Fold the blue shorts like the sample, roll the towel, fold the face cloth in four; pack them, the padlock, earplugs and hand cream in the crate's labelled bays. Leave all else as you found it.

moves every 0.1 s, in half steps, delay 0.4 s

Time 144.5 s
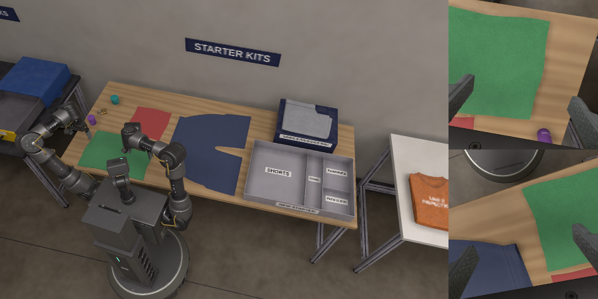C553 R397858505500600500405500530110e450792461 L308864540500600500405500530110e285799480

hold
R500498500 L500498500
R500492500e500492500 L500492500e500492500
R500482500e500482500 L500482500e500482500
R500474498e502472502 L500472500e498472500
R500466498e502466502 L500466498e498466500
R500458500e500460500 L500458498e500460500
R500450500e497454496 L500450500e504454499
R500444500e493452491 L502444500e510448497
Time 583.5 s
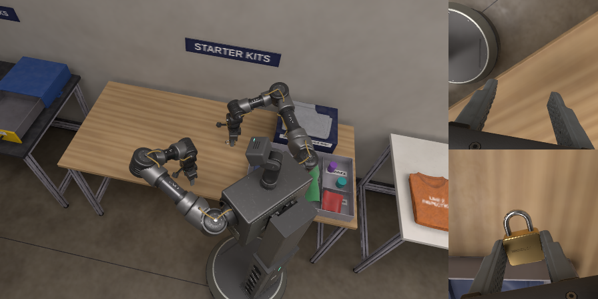C553 R528876545500600500500500600039e579784552 L467873479500600500452500587060e423777440

B499500408
B499500410
B500500410
B500500411
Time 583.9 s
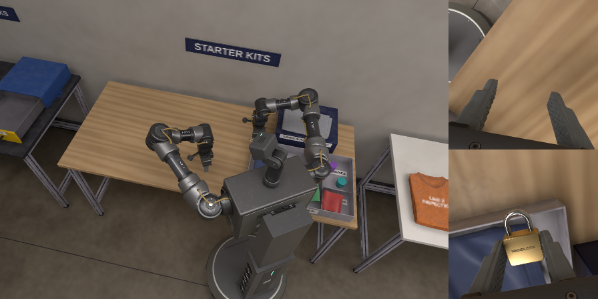C553 R564876548500600500525500597039e615784542 L488872500500600500476500597060e435777474

B500500413
B500500415
B500500417
B500500420
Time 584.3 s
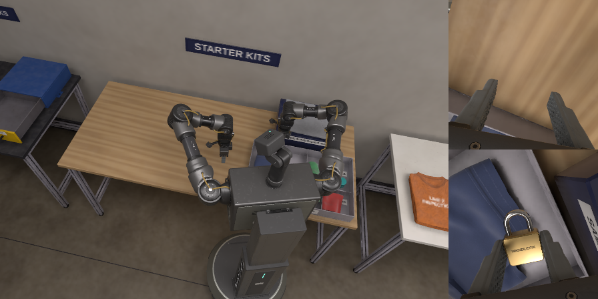C553 R600876542500600500549500587039e648784523 L514872515500600500501500600060e456777503

B500500424
L498500500 B500500428
B500500431
R498498500 B500500435
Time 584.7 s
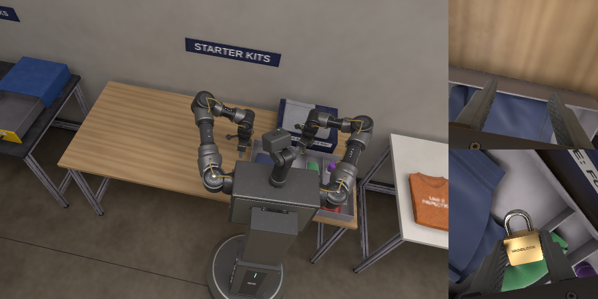C553 R634876527500600500571500571039e678784492 L544872524500600500528500596060e489777530

R498498500 B500500440
B500500445
B500500450
L498500500 B500500456
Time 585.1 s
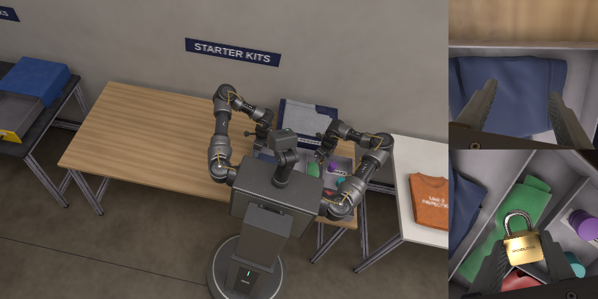C553 R656876510500600500583500556039e692784467 L567872525500600500546500589060e514777541

R498498502 B500500461
B500500466
L498500500 B500500471
B500500478
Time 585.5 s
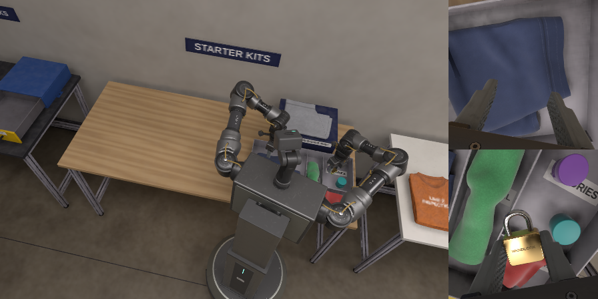C553 R669876495500600500590500543039e699784447 L583872522500600500559500581060e534777547

B500500484
R498500502 L496498501 B500500490
hold
hold
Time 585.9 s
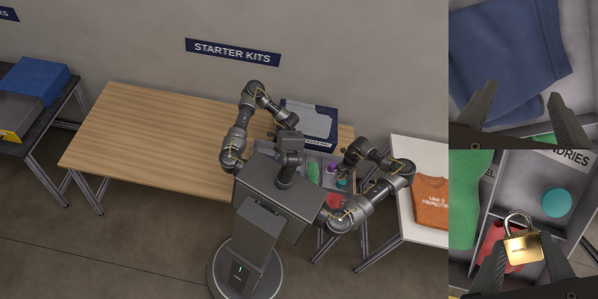C553 R676876485500600500594500535039e701784435 L593872520500600500565500576060e546777548

hold
R518500531500494500500
R536500559500490500500
R546504577500486500500
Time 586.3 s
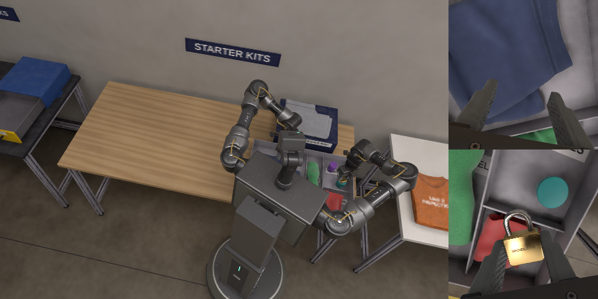C553 R677876483500600500594500533039e702784433 L595872520500600500567500575060e548777549

R544508577500486498500
R541514574502486498500
R537522568502486498500
R532534561500486498500
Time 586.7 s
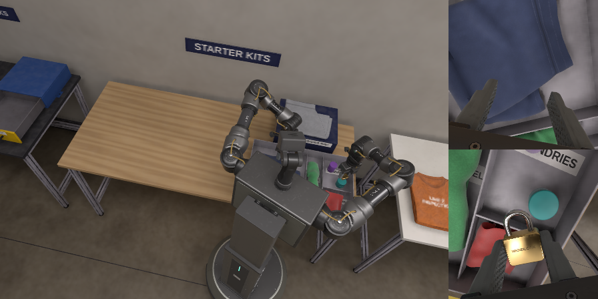C553 R682877491500600500593501538039e700784436 L594872519500600500567500575060e548777549

R531544557500486498500
R525556552500488500500
R520560547502488500500 L500500500
R510542530
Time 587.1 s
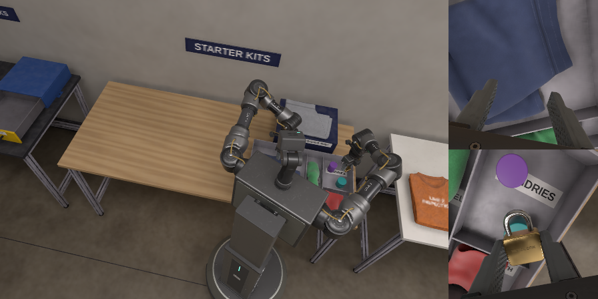C553 R691881507500600500588500548039e689789450 L594872520500600500567500575060e548777549

hold
hold
hold
hold
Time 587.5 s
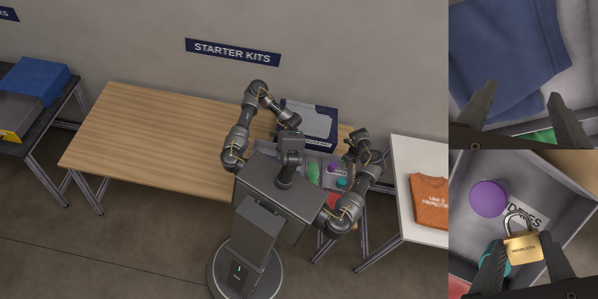C553 R694892516499600500584501554039e679800460 L594872520500600500567500575060e548777549

R509512509
R514526514
R509538511498498500500
R503540504
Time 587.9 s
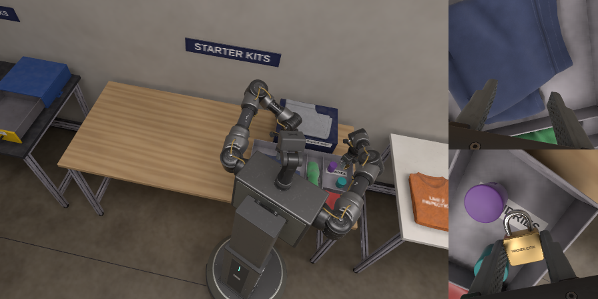C553 R695892516500600500584500554039e679800460 L595872519500600500567500575060e548777549

R500542500
R500542500
R500544498
R500542500
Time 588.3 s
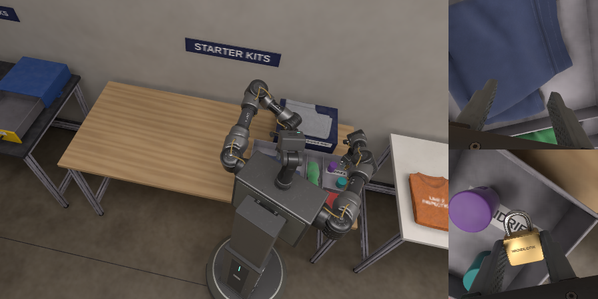C553 R697898518500600499584501555039e675805463 L594872520500600500567500575060e548777549

R498526500
hold
hold
hold
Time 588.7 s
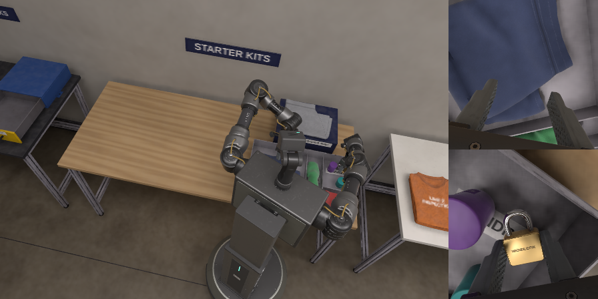C553 R697907518500600499583501555039e671813465 L595872520500600500567500575060e548777549

hold
R502500500
R500502500
R500506500
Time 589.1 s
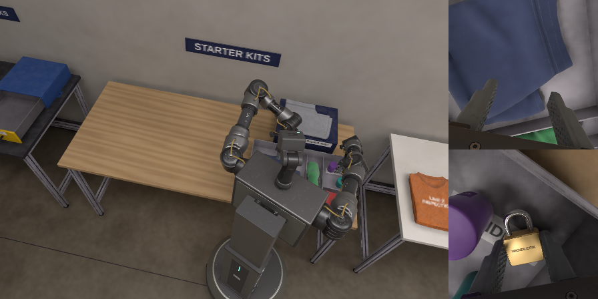C553 R696909518500600499583500555039e669816465 L594872520500600500567500575060e548777549

R498506500
R500506500
R500506500
R500506500
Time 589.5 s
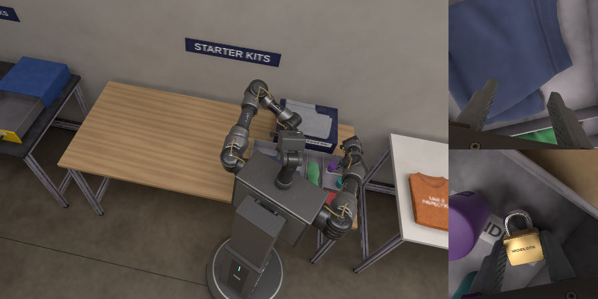C553 R697910518500600499584500555039e669817465 L594872520500600500567500575060e548777549

R500506500
R500498500
hold
hold
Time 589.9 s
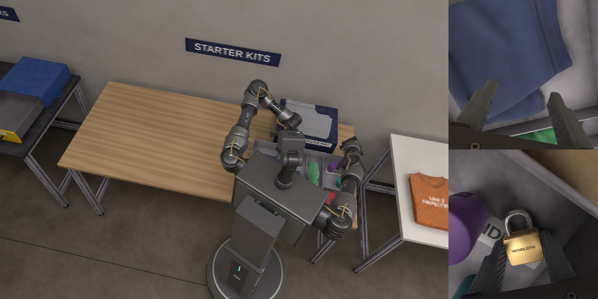C553 R697911518500600499584500555039e668818465 L594872520500600500567500575060e548777549

hold
hold
hold
R498500500500500500510
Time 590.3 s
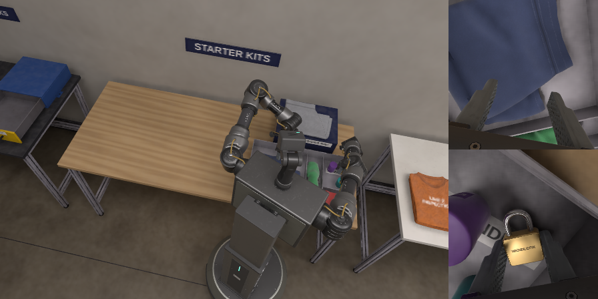C553 R697911518500600499584500555039e668818465 L595872520500600500567500575060e548777549

R498500500500500500509
hold
hold
hold
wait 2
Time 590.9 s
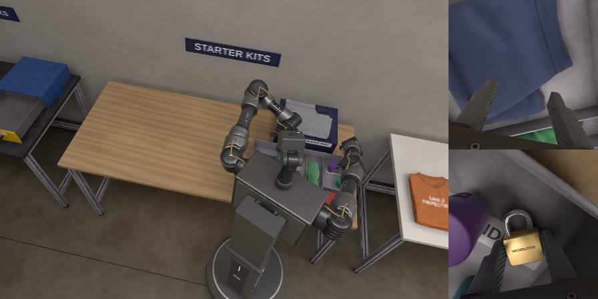C553 R697911518500600499583500555049e668818465 L594872520500600500567500575060e548777549

R500480500
R500454500
R502432500
R500430498
R500430498
R498432498500500500522
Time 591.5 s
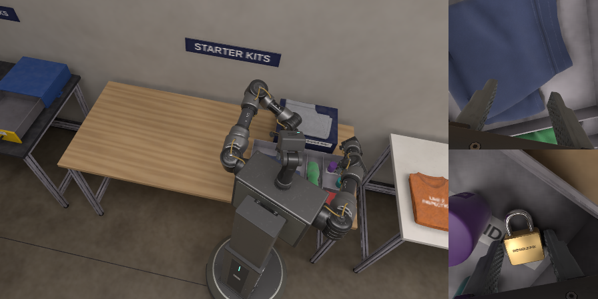C553 R697909518500600500583500555048e670814465 L594872520500600500567500575060e548777549

R485438480500496500500
R464444455500488500500
R452452435500482500500e576446431
R447456426500480500500e568452428
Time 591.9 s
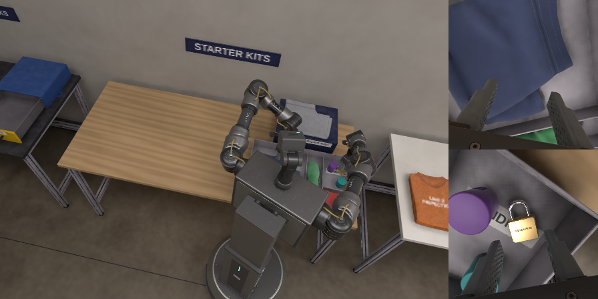C553 R697897518500600500583500555048e675805463 L594872519500600500567500575060e548777549

R448470422500480502500
R446482418500482502500
R449490414498484502500
R451496413498484502500
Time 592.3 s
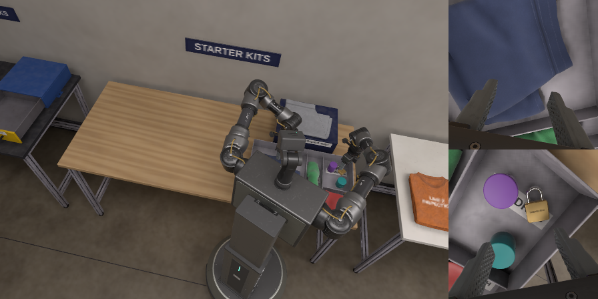C553 R691885511501600500579499561070e686792453 L594872520500600500567500575060e548777549

R464500435498488502500
R482502469
hold
hold
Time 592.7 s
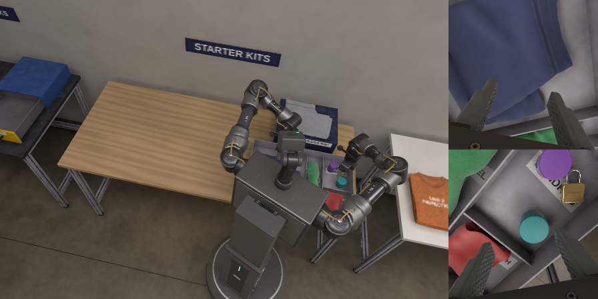C553 R680880495501600501571498571070e697786441 L594872520500600500567500575060e548777549

hold
R500500498
hold
R501500496
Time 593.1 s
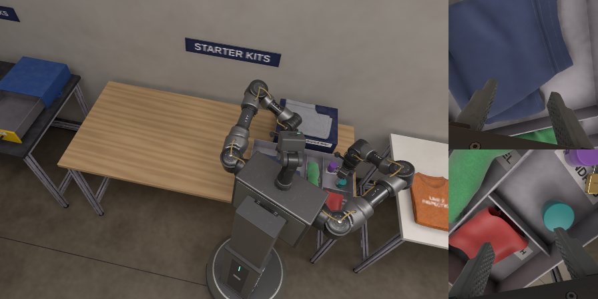C553 R676880486500600501567499574070e700785436 L594872520500600500567500575060e548777549

hold
hold
hold
R487516480500488500497
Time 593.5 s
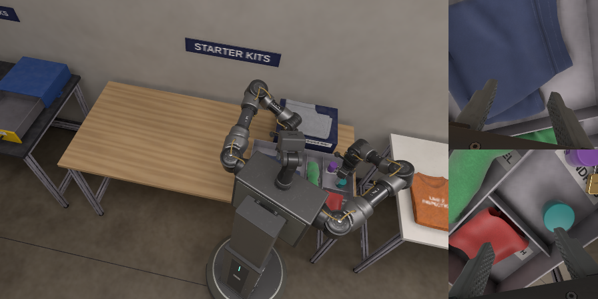C553 R676880486500600500567500574070e700785436 L594872519500600500567500575060e548777549

R471532462500476500500
R464542451500472500500
R464540451500472500500
R464540451500472500500
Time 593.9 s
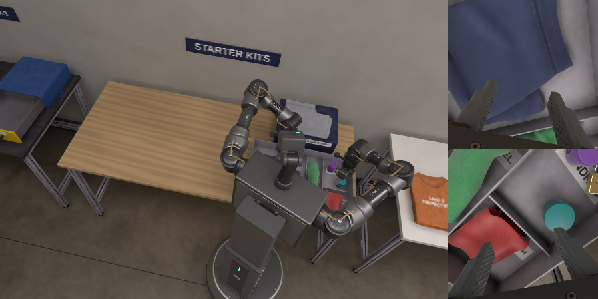C553 R676880486500600500567500574070e700786436 L594872520500600500567500575060e548777549

R464540453500472500500
R464540453500472502500
R466540453498472502500
R478536469500482500500
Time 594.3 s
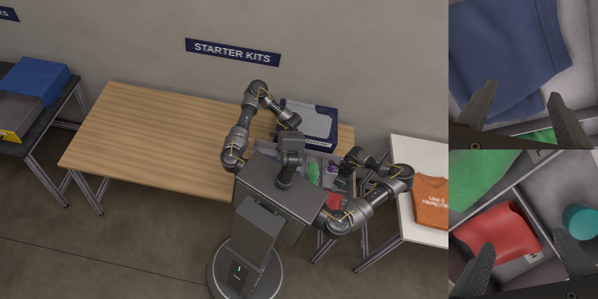C553 R669888476500600500551499586067e702791434 L594872520500600500567500575060e548777549

R490532487500492500500
R496530497e497516506
R498530498
R498528498500498500500
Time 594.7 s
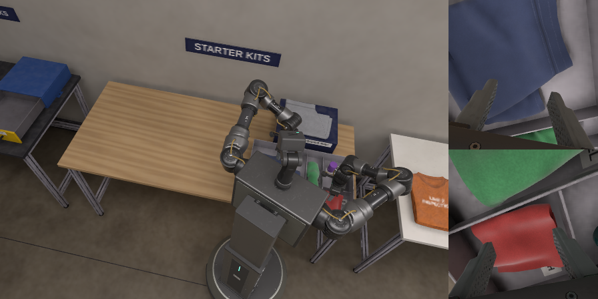C553 R662897467500600500533500594067e703797434 L594872520500600500567500575060e548777549

R498528498
R498528498
R498526498
R498518498
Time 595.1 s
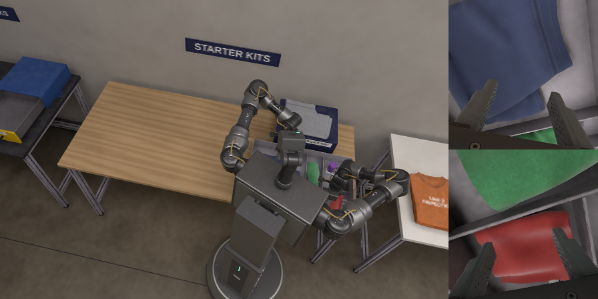C553 R661902466500600500532500595067e702800435 L594872520500600500567500575060e548777549

hold
hold
hold
hold
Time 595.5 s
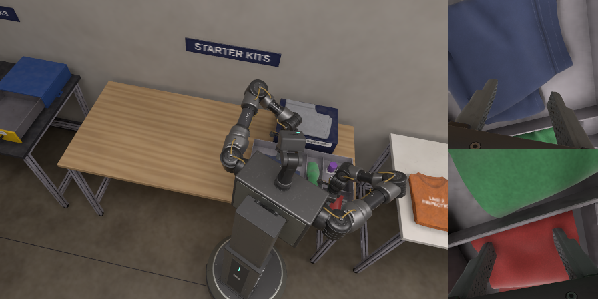C553 R661908465500600500531500595067e702806435 L594872520500600500567500575060e548777549

R500502500
R500504500
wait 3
R500502500
R500504500
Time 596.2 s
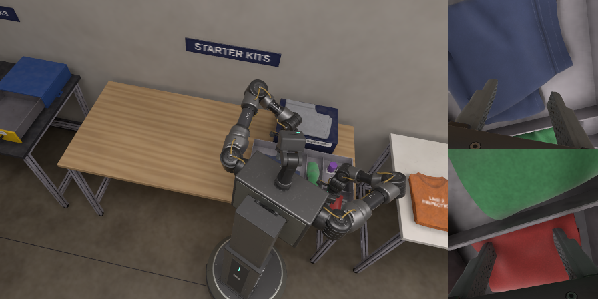C553 R661909465500600500531500595067e702806435 L594872520500600500567500575060e548777549

R500504500
R498504500
R498504500
R500506500
hold
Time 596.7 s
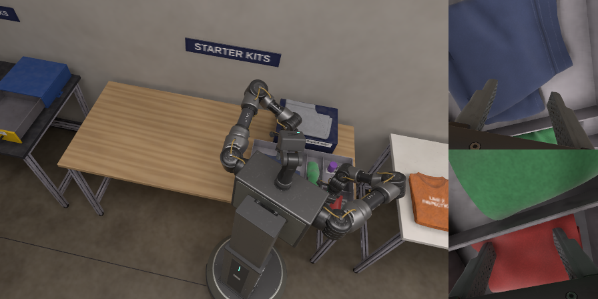C553 R661909465500600500531500595067e702806435 L594872520500600500567500575060e548777549

hold
hold
hold
R500502500
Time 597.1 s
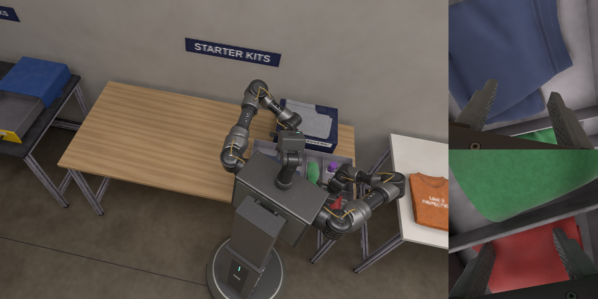C553 R661910465500600500531500595067e702807435 L594872520500600500567500575060e548777549

R500504500
hold
R500504500
hold
R500506500
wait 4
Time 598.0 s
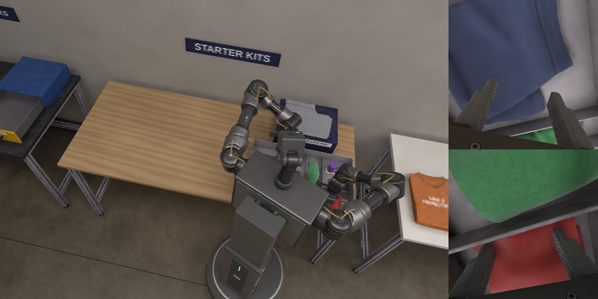C553 R661911465500600500531500595067e702807435 L594872519500600500567500575060e548777549

hold
R500506500
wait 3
R500480500
R500460500
R500446500
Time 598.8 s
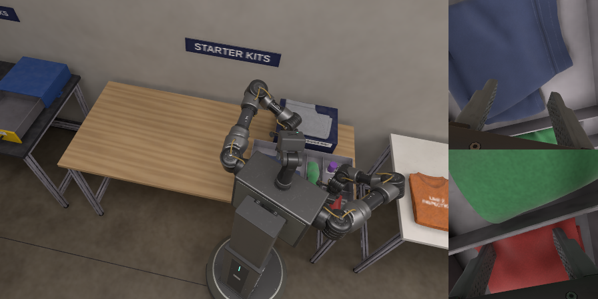C553 R661911465500600501531499595067e702808435 L594872519500600500567500575060e548777549

R500444498
R500442500
R501442504500500500540
R508438519500506500540
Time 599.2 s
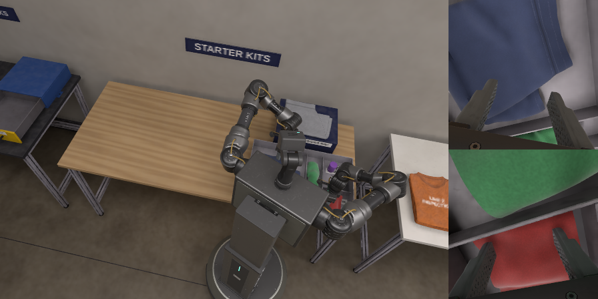C553 R661904465500600500531500595067e702803435 L595872520500600500567500575060e548777549

R515434538498512500540
R520432549498516500540
R519434553498516500527e484448512
R519440557500516500500e482452514
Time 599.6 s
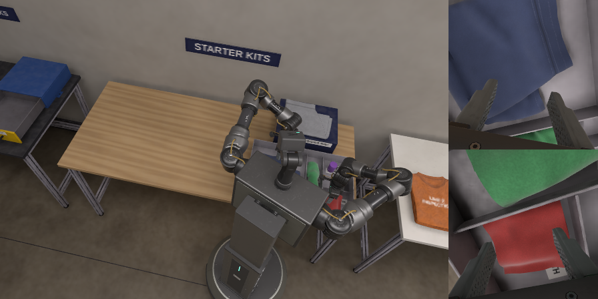C553 R661892467500600501532499595068e703793434 L594872520500600500567500575060e548777549

R520446561500518500500
R522452565500518500500
R523456570500518500500
R524462574500518500500
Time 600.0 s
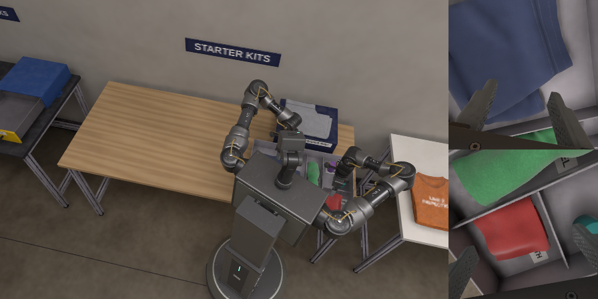C553 R665880476500600499541501591110e701786435 L594872520500600500567500575060e548777549

R522466578500520500500
R522468580500520498500
R522472576500518498500
R514482548
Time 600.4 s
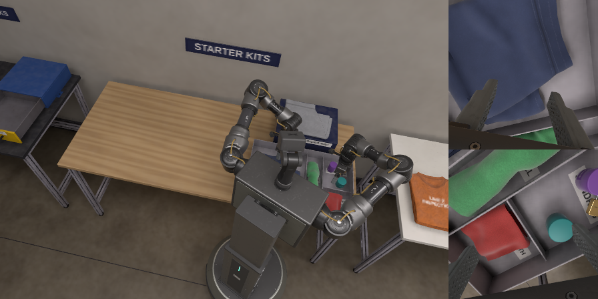C553 R670870491499600499554501584110e695778441 L594872520500600500567500575060e548777549

R506494519502504500500
hold
hold
hold
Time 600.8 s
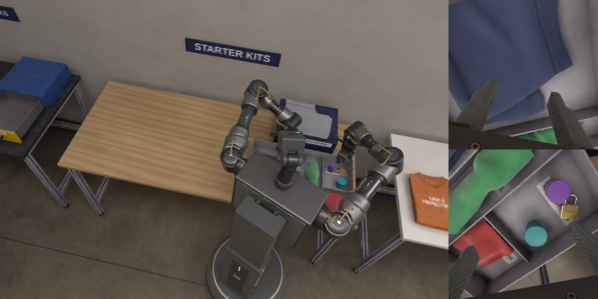C553 R674864506500600499563501577110e687776449 L594872520500600500567500575060e548777549

hold
hold
R498502502
R500502502
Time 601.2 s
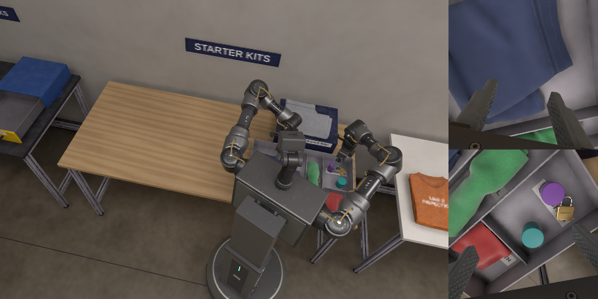C553 R674864506499600500564501577110e687777449 L595872519500600500567500575060e548777549

R500500502
hold
hold
hold
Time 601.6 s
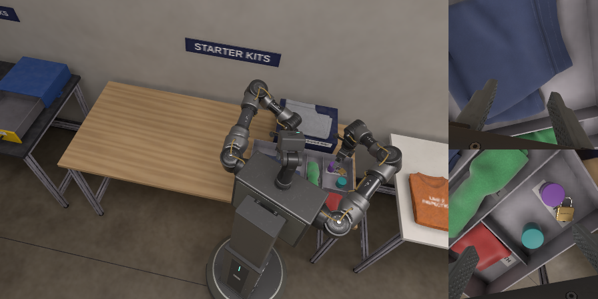C553 R674865506499600500564500577110e687777449 L594872520500600500567500575060e548777549

L491486505500500500540
L483474508500498500540
L478466511500498500540
L478466511500498500540
L478466513500498500500
